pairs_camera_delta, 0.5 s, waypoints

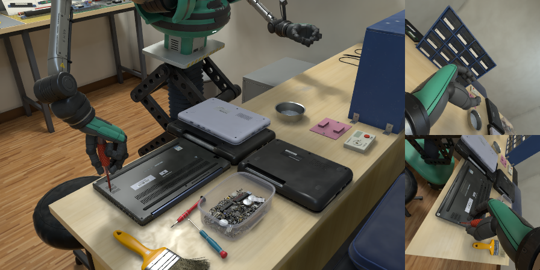R -218 75 830, -6 95 32, 80 -14 58, 10, tips 16 33 124, 24 59 125, 6 56 125, -10 43 56, -22 42 51. L 373 -357 1317, -19 52 -83, -98 -5 20, 42, tips 15 -18 124, 23 -75 126, 6 -75 125, -10 -40 66, -21 -39 60. Base. Camera 584, -2 -86 -51

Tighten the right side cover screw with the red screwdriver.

R: position x=-3 y=+1 z=+0 rotation rx=-1.7 ry=-53.7 rz=-31.9 grip=-9 thumb thumb_x=+1 thumb_y=+17 thumb_z=-6 index index_x=-2 index_y=-10 index_z=-3 middle middle_x=+0 middle_y=-4 middle_z=-2 ring ring_x=+0 ring_y=+0 ring_z=+0 little little_x=+0 little_y=+0 little_z=+0 | L: position x=+0 y=+0 z=+0 grip=+1 thumb thumb_x=+0 thumb_y=+0 thumb_z=+0 index index_x=+0 index_y=+0 index_z=+0 middle middle_x=+0 middle_y=+0 middle_z=+0 ring ring_x=+0 ring_y=+0 ring_z=+0 little little_x=+0 little_y=+0 little_z=+0 | base forward=+0 left=+0 turn_left=+0.0
